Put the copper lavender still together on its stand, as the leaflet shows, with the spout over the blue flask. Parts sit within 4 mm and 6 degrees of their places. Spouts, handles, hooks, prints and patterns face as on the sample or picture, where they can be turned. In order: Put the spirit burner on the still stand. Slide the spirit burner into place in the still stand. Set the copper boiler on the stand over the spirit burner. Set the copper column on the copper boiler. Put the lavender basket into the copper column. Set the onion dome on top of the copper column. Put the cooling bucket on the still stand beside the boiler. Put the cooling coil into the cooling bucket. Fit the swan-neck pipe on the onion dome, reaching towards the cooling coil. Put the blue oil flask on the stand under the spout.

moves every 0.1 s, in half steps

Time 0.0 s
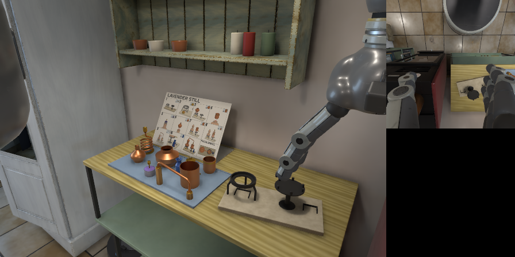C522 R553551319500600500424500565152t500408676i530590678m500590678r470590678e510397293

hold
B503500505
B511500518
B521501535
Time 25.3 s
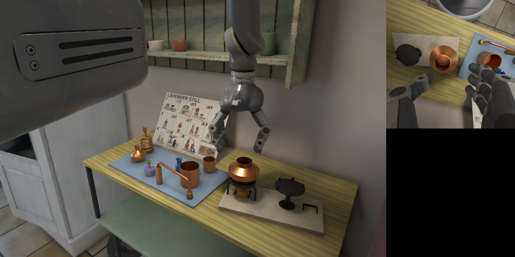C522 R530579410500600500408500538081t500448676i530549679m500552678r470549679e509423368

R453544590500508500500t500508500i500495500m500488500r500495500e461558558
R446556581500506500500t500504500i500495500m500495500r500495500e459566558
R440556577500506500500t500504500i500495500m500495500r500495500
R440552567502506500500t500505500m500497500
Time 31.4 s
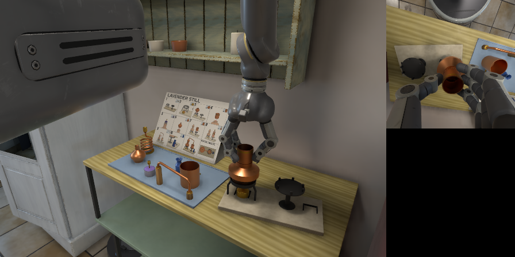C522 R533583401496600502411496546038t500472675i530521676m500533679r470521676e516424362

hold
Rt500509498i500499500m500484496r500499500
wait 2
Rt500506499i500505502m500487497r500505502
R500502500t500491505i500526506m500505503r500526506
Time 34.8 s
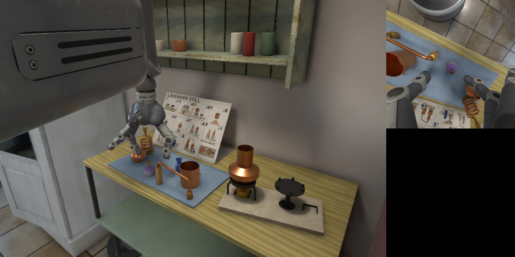C522 R460597434497600501404497527076t500441676i530625657m500541678r470625657e466439391

R492510500t500510500m500488500
Rt500512500m500488500
Rt500512500m500495500
Rt500512500m500495500
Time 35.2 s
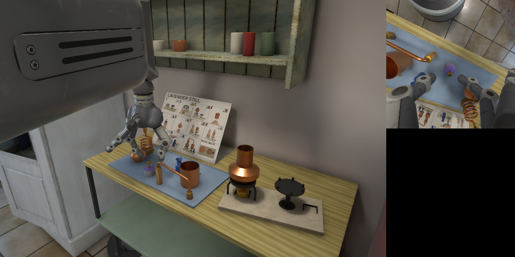C522 R459599434497600501404497527047t500455676i530625657m500526678r470625657e465441391

Rt500512500m500496500
Rt500512500
Rt500512500
Rt500501499m500497499r500500501
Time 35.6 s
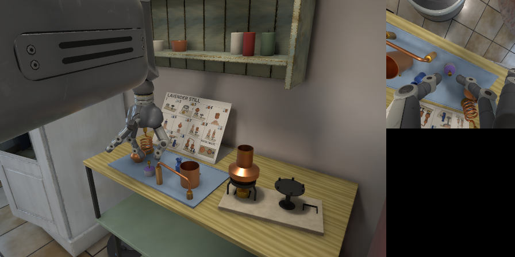C522 R459599434497600501404497527030t500469676i530625657m500523678r470625657e465441391

Rt500502500m500499500
R502510500t500502500m500498500
R502522500t500507499i500498502m500492498r500497502
R502524498t500501500i500500499m500501500r500501499
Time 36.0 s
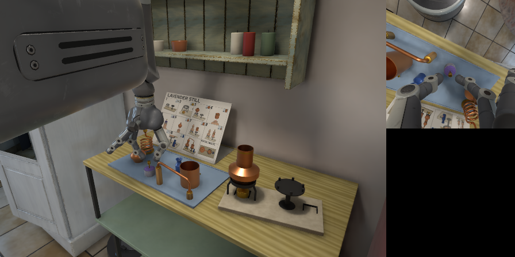C522 R459600434497600501404497527026t500471676i530625657m500521678r470624658e466443392

R500520498t500501500m500501500r500502498
R500512500t500502500i500502498m500505501r500505496
Ri500503497
Ri500503497r500502498
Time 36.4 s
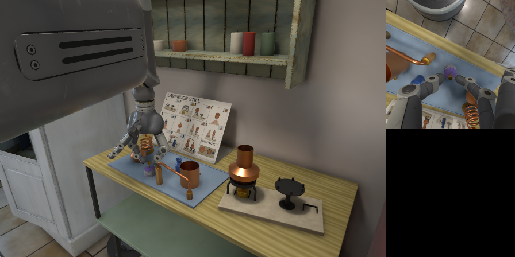C522 R459604434497600501404497527024t500474675i530621660m500521678r470624658e465445392

Ri500504497m500498500
Rt500504500m500496500
Rm500496500
Rm500496500
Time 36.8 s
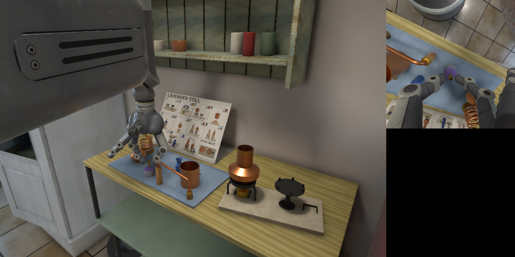C522 R459604434497600501404497527019t500477675i530623658m500519678r470624657e465445392

Rt500504500m500496500
Rm500496500
Rt500504500m500496500
Rt500504500m500496500
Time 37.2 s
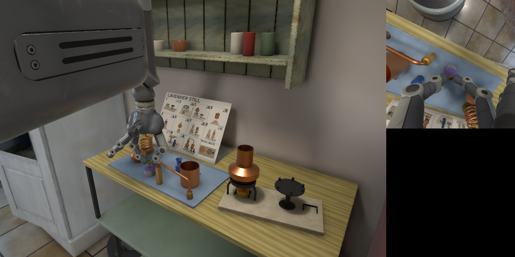C522 R459604434497600501404497527010t500481675i530625657m500515678r470624657e465445392

Rm500495500
Rt500499500m500499499
Rt500504498i500497503m500492496r500497502
Rt500509496i500493506m500486493r500493506
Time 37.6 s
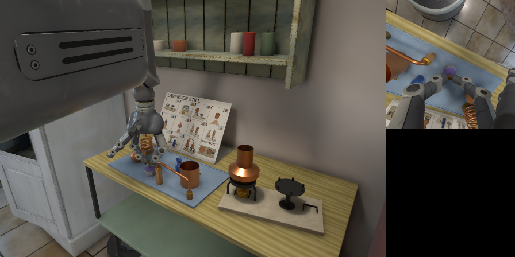C522 R459604434497600501404497527006t500482675i530623658m500512677r470622659e466445392

Rt500512495i500493506m500483492r500492506
Ri500492506m500484493r500492506
Ri500492506r500492506
Rt500510496i500492506r500492505
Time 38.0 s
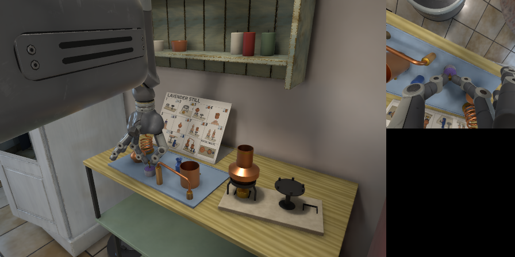C522 R459604434497600501404497527005t500483675i530615665m500511677r470614665e465445392

Ri500492505r500492505
R500498500i500492505r500492505
R500484500i500493504r500492505
R502466500i500493504r500492505
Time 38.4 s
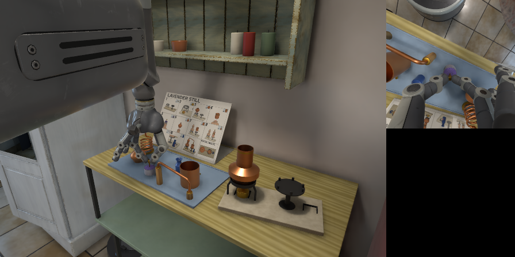C522 R459603434497600501404497527005t500483675i530605671m500511677r470604672e466444392

R506440498i500494503r500492504
R510418495
R522402491i500496502r500496502e512416467
R537398484i500496502r500497501e520412459
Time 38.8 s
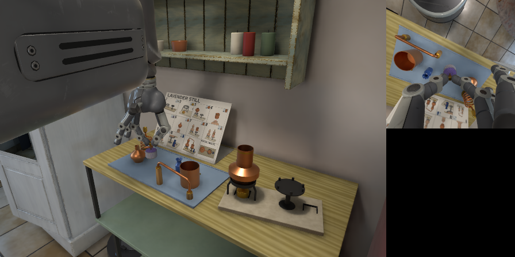C522 R463583432497600502404497526005t500483675i530598675m500511677r470596676e467429387

R555406475
R572418468
R588438460
R596458455
